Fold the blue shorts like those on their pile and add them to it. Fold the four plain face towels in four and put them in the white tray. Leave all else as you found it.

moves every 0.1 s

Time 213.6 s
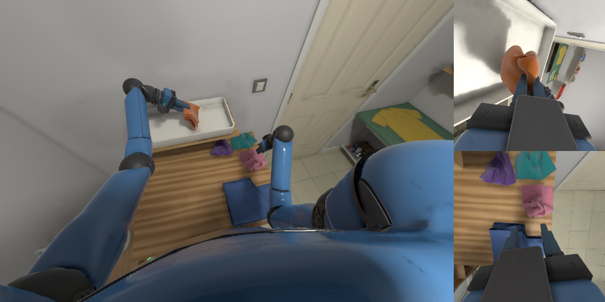C557 R544671368486594531590500543046e548651278 L448627399571565526563424517014e425610308

L498499499
L496499499
L495500498
L493501498
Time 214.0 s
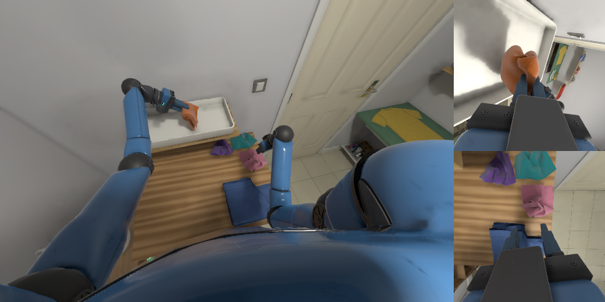C557 R544671368486594531590500543046e548651278 L447627398571565526563424517014e424610308

L491501497
L490501497
L488503497
L487503497
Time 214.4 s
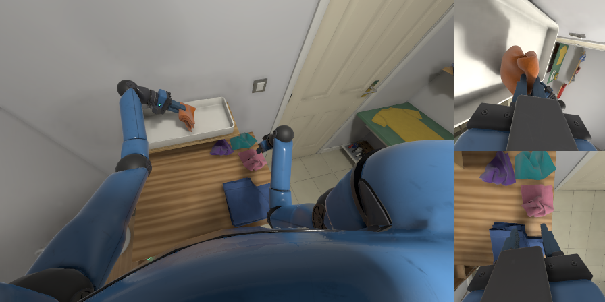C557 R544671368486594531590500543046e548651278 L442628397571565526563424517014e422610307

L487503497
L487504497
L487505497500500501500
L487507497499500502500
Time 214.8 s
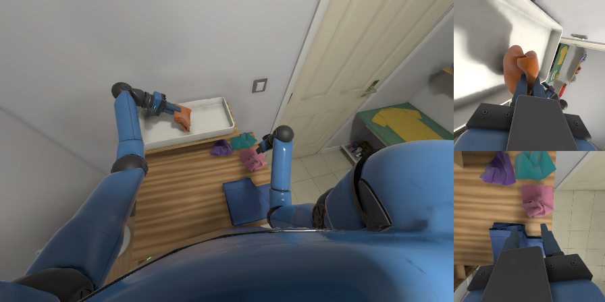C557 R544671368486594531590500543046e548651278 L437630396571565526563424517014e419610307

L487508497499500502500
L487508498499500502500
L488508498499501502500
L489509497499501502500
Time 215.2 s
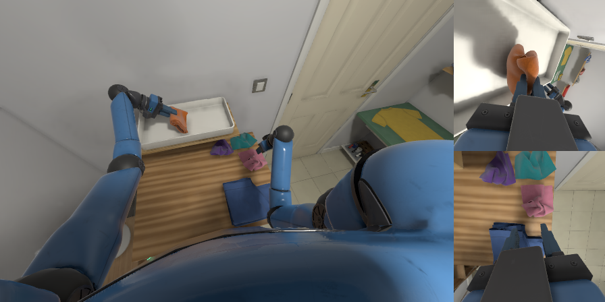C557 R544671368486594531590500543046e548651278 L431634395569568525566427518014e417609307

L489510497499500503500
L488510498499500504500
L489510498498500504500
L489510497498501505500
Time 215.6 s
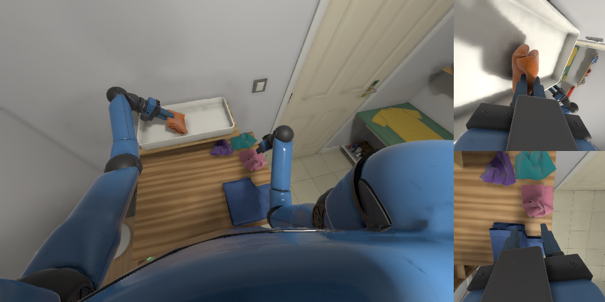C557 R544671368486594531590500543046e548651278 L426639394566572523569430519014e415608306

L489512497498501506500
L490512498498500506500
L491512498498500505500
L491511498498500505500
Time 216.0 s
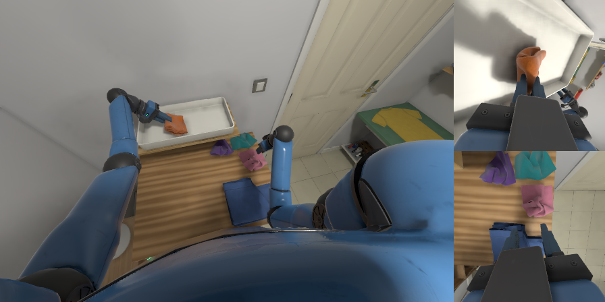C557 R544671368486594531590500543046e548651278 L422644393560577520574437521014e415607307

L491510498499500506500
L492510498499500506500
L494509498499500505500
L495507499499500504500
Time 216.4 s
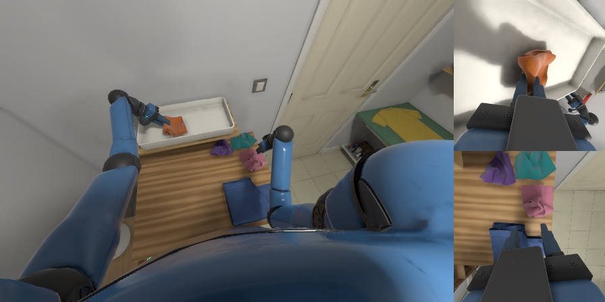C557 R544671368486594531590500543046e548651278 L418649392554582519579443522014e415607307

L496506499499500504500
L496505499499500503500
L497504499499500502500
L498502499499500502500
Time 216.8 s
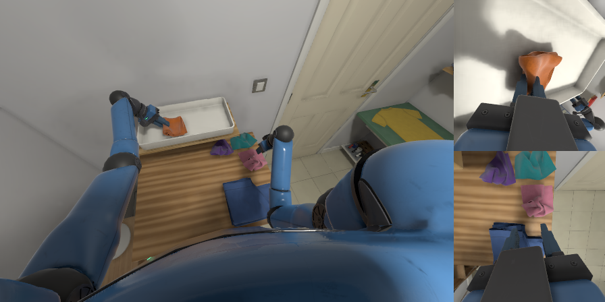C557 R544671368486594531590500543046e548651278 L416651392551585517581447523014e415607307

hold
L500500500
hold
hold
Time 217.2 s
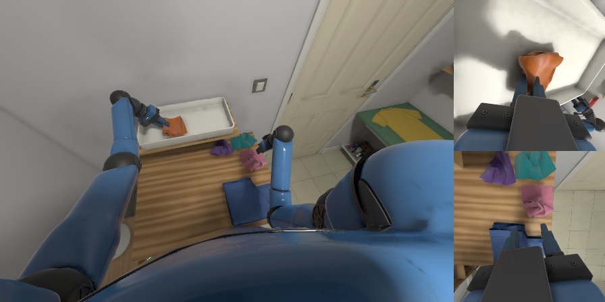C557 R544671368486594531590500543046e548651278 L416651392550585517582448523014e415607307

L500499500500500500511
L500498500500500500528
L500497499
hold
L500499500
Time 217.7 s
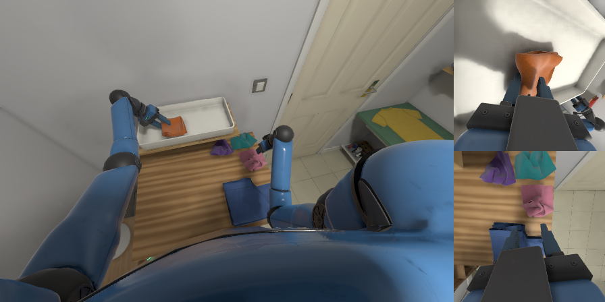C557 R544671368486594531590500543046e548651278 L416651392550585517582447523042e415607307

L500499500
L498495499
L495491498500500500503
L492485498
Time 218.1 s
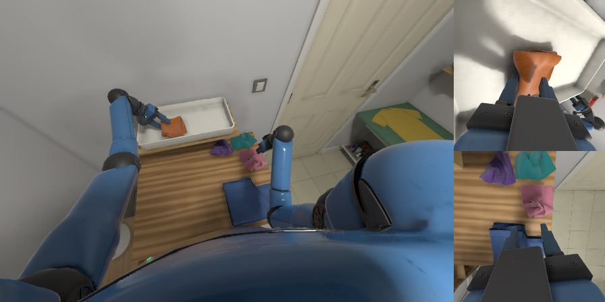C557 R544671368486594531590500543046e548651278 L415649391550585517582448523045e414606307

L491482497501500500500
L492481497503500503500
L494482497505499505500
L496482496507498507500
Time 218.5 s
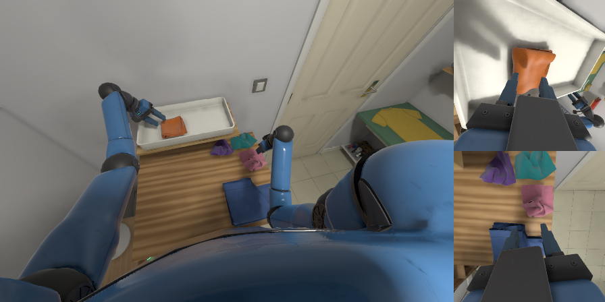C557 R545671368486594531590500543046e548651278 L412641390546586521584450521045e414608306

L497482495508498508500
L498483494509498508500
L498485493509498508500
L498488491508498508500
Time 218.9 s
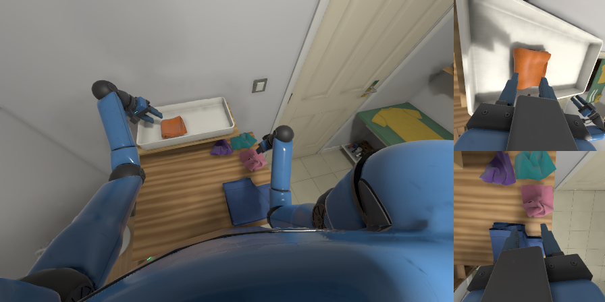C557 R544671368486594531590500543046e548651278 L410633388534588534589458518045e416617301

L498490490508498509500
L499494489508498509500
L499497487508498508500
L498498484507498507500
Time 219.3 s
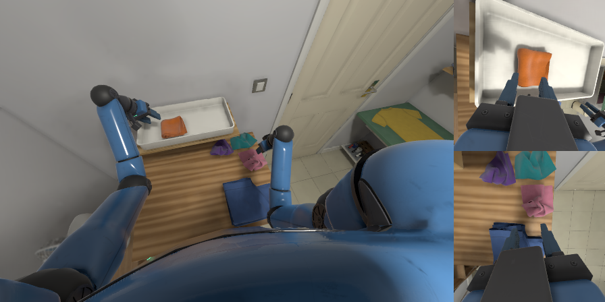C557 R544671368486594531590500543046e548651278 L410630383521586546593468517045e420625294

L498499481506497507500
L499500476506497508500
L500500472506497508500
L501500469505497508500
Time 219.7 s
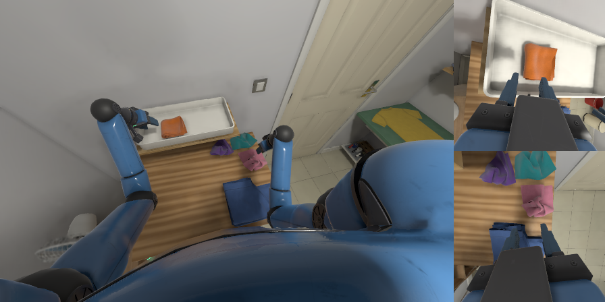C557 R544671368486594531590500543046e548651278 L409630372509583555596478519045e424634284

L502500466505497507500
L502500464506497507500
L502500464505497507500
L502501467504498506500
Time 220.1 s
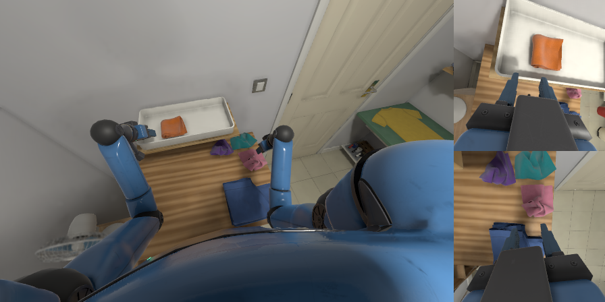C557 R544671368486594531590500543046e548651278 L410630357497579562597487522045e430643271

L501501472504499505500
L501501479503499504500
L501501486501499502500
L501501493500499501500
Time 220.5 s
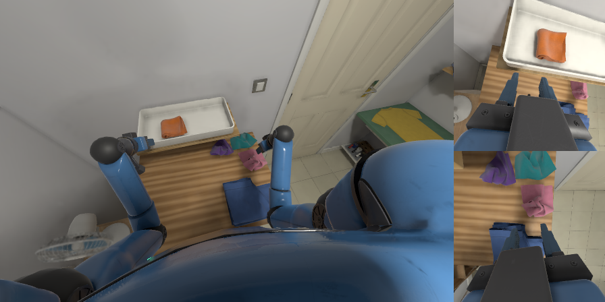C557 R544671368486594531590500543046e548651278 L411630347491575565597492523045e433648261

L500500498
hold
hold
L502500505
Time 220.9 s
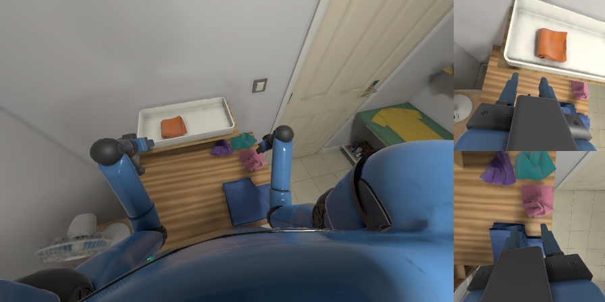C557 R544671368486594531590500543046e548651278 L411630346490575565597492523045e433648261

L504499510499500500496
L505499516498500501500
L506499521497499501492
L509500526496499501500
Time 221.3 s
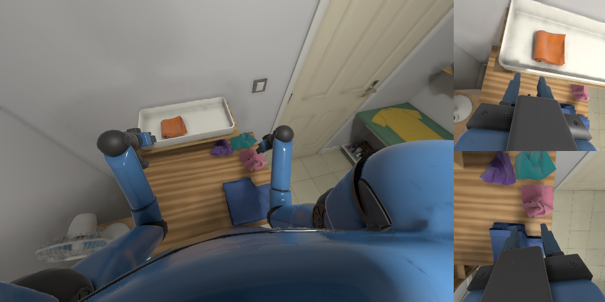C557 R544671368486594531590499543046e548651278 L413630353489577563597494524037e433646267

L510500529495500501495
L510499530495500501500
L510499528495499501495
L509500526495499501500
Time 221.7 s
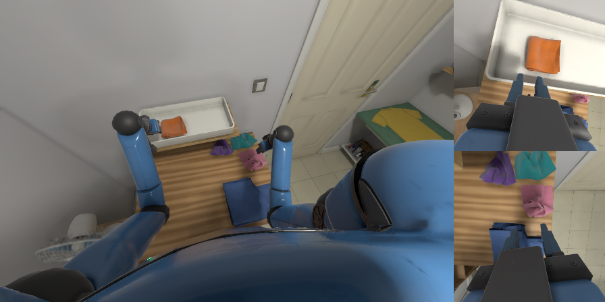C557 R544671368486594531590499543046e548651278 L417630366488582556597497525027e434640279

L508500524495499501496
L508500520495499501500
L508500517493500500500
L507502515491500498500
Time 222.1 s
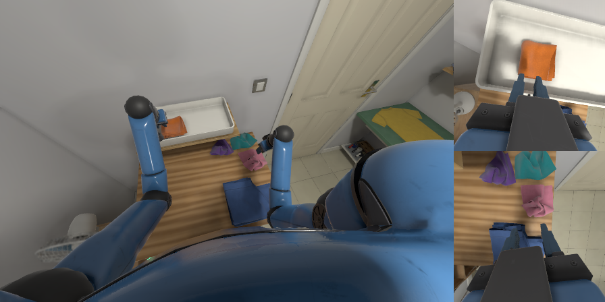C557 R544671368486594531590499543046e548651278 L421631376486587548596501526023e436633289

L507505514490500497496
L506508513489500497500
L506510512489500497500
L506512511489500497500
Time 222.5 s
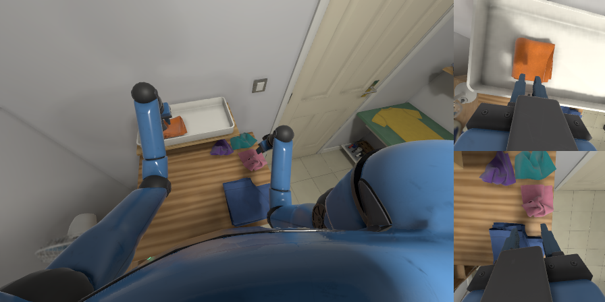C557 R544671368486594531590499543046e548651278 L423634382490594533596500527019e436625298

L506514509489500497497
L505515507489500497500
L504516506490500497500
L503516504490500497500
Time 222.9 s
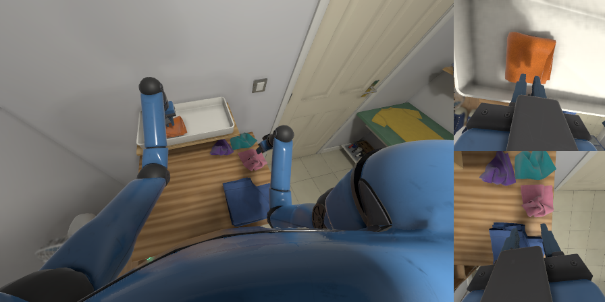C557 R544671368486594531590500543046e548651278 L425641385495598517596500527016e436618304

L503517501490500498500
L501516500494500498500
L500515499498500499500
L500513499
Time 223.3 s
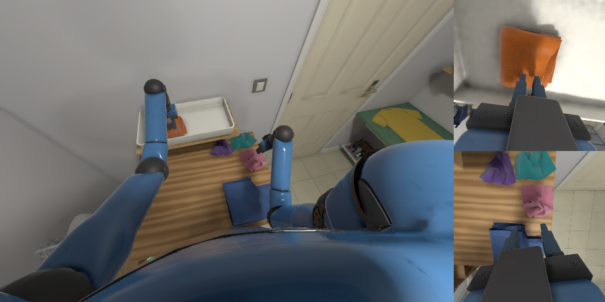C557 R544671368486594531590500543046e548651278 L426649386498600506596500527016e435615306

L500511499500500500500
L500506499
hold
hold
hold
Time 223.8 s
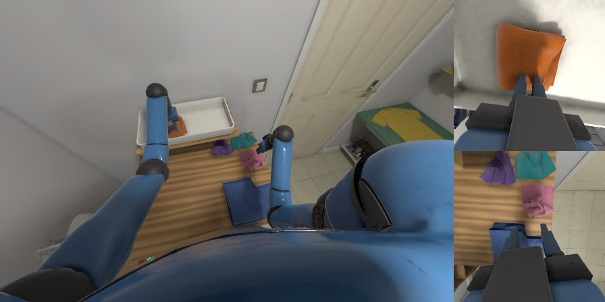C557 R544671368486594531590500543046e548651278 L426652386498600506596500527016e435616306

hold
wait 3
L501500500
L502500501500501500500
L504500501500502500500
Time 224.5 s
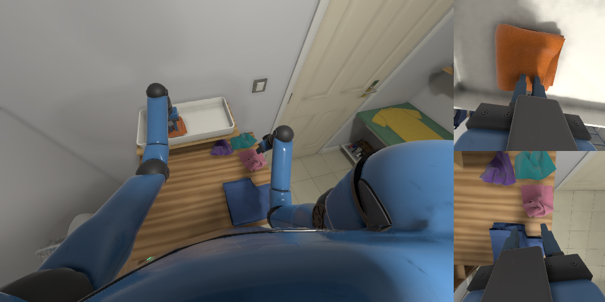C557 R544671368486594531590500543046e548651278 L427652386498600506597500526016e436616306

L505499500500502500497
L505499500500502500496
L505500501500503500508
L506500501500503500500
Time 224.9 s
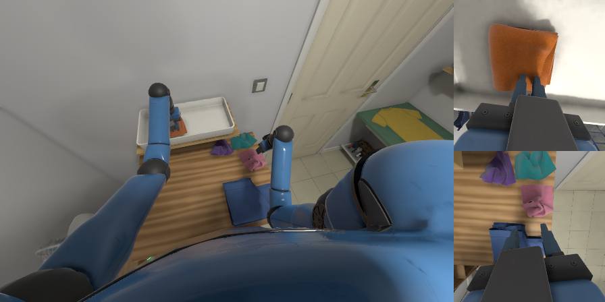C557 R544671368486594531590500543046e548651278 L429652386498600506598500522012e436616306

L506500501500502500500
L505500501500502500500
L505499501500502500500
L505499500500502500500
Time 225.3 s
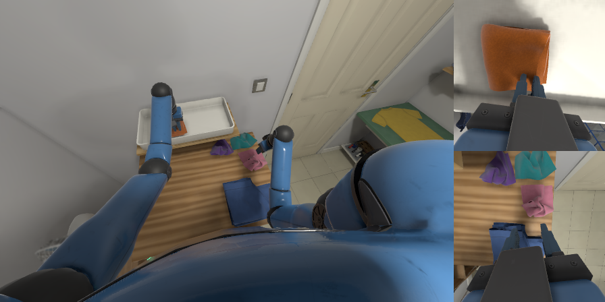C557 R544671368486594531590500543046e548651278 L431652387498600506598500519014e438615306

L505500500500502500500
L504500500500502500500
L502500500
L501500500500501500500
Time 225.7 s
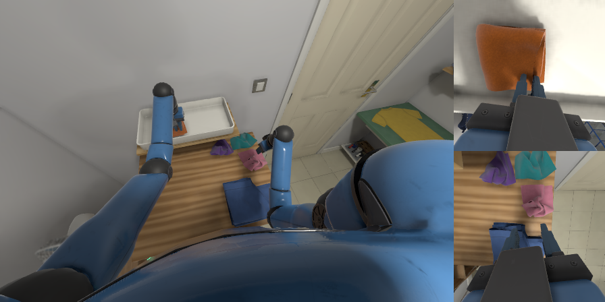C557 R544671368486594531590500543046e548651278 L433652387498600506599501516014e438615307

hold
hold
L500495500
L500489500
L500484500501500500500
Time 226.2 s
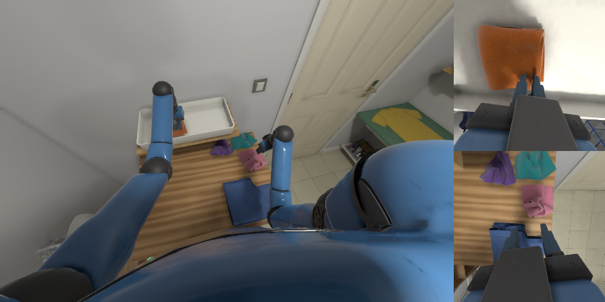C557 R544671368486594531590500543046e548651278 L433650387498600506599501516014e438615307

L500482500502499500503
L499482499506499501500
L497481499510498502506
L495482496511498503500
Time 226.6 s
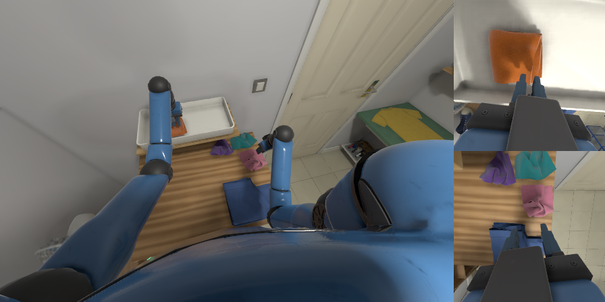C557 R544671368486594531590500543046e548651278 L432642387497599515598501518020e438617305

L493482494512498503500
L491483492512497502503
L490485491512497502506
L489487489513498503500
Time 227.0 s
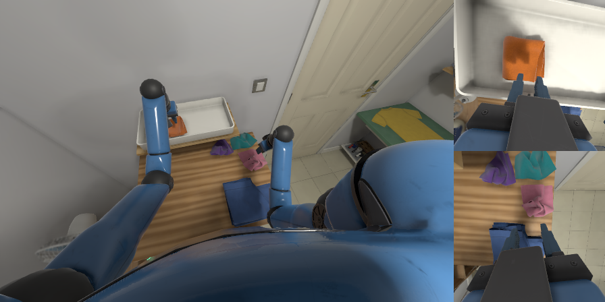C557 R544671368486594531590500543046e548651278 L429634384492594533598501522026e438624299

L488488487513498503500
L488490486512497502500
L488493485512497502506
L489496483510498502500
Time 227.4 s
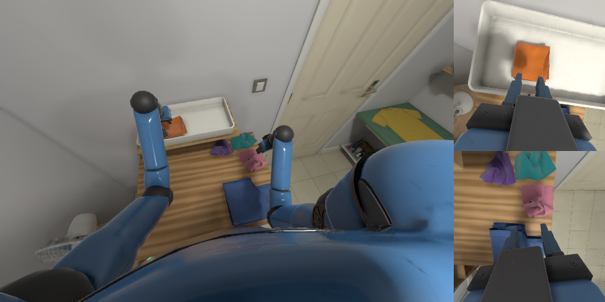C557 R544671368486594531590500543046e548651278 L424630377487585550597500526032e437633289

L489497482508499502503
L489499479506499502500
L489501475504500501504
L489502471503500501500
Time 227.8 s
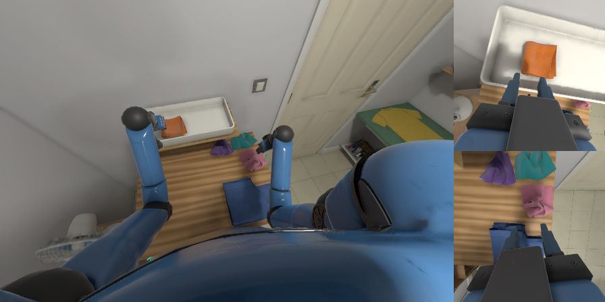C557 R544671368486594531590500543046e548651278 L419629369484580558596500527039e436640279

L488503468502500501504
L489504466502500501500
L489505466503500500500
L490505469502500500500
